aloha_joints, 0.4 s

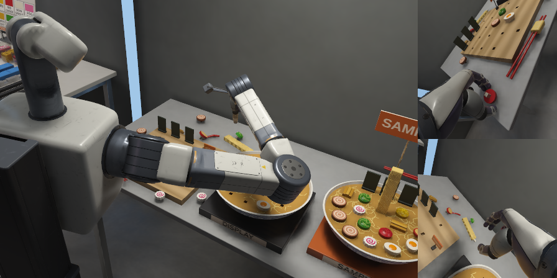R joints 51 68 -39 114 56 -67 35, 579 -331 229, 21 2 -98, 97 9 21, 43, tips 15 18 124, 24 76 125, 6 76 125, -10 40 66, -21 39 60. L joints 44 64 -67 108 74 -42 -13, 487 238 -6, 0 1 -100, -63 78 0, 44, tips 15 -17 124, 24 -76 126, 6 -76 125, -10 -40 66, -21 -39 59. Torso joints 697. Base. Camera -545 -528 888, 80 21 -56, 28 -96 3
[0.775, 1.124, -1.165, 1.891, 1.287, -0.733, -0.223, 0.46, 0.015, -0.017, 0.124, 0.024, -0.076, 0.126, 0.006, -0.076, 0.125, -0.010, -0.040, 0.066, -0.021, -0.039, 0.059, 0.898, 1.183, -0.682, 1.992, 0.976, -1.176, 0.611, 0.45, 0.015, 0.018, 0.124, 0.024, 0.076, 0.125, 0.006, 0.076, 0.125, -0.010, 0.040, 0.066, -0.021, 0.039, 0.060, 0.697, 0.000, 0.000, 0.000]

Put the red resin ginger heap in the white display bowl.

[0.775, 1.124, -1.165, 1.892, 1.287, -0.733, -0.222, 0.35, 0.015, -0.022, 0.124, 0.024, -0.070, 0.126, 0.006, -0.071, 0.125, -0.010, -0.040, 0.066, -0.021, -0.039, 0.059, 0.897, 1.183, -0.667, 1.972, 1.056, -1.166, 0.596, 0.48, 0.015, 0.016, 0.124, 0.024, 0.076, 0.125, 0.007, 0.077, 0.125, -0.010, 0.040, 0.066, -0.021, 0.039, 0.060, 0.697, 0.000, 0.000, 0.000]
